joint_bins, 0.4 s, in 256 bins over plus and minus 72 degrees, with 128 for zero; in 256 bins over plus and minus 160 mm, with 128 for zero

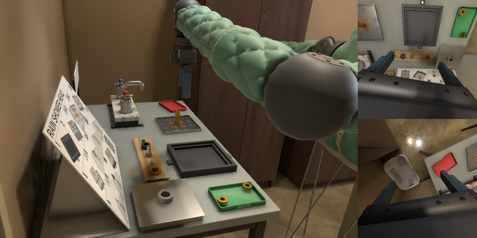R joints 19 82 2 101 93 -111 14, 599 -705 237, -1 11 -99, 1 99 11, 110. L joints 97 28 -82 109 -81 98 -99, 680 -20 251, 0 0 -100, 0 100 0, 110. Torso joints 623. Base. Camera 784 811 493, -10 -92 -38, -99 9 5

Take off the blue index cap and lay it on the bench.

145 127 109 127 128 130 129 255 128 128 128 128 128 128 128 255 128 128 128 128
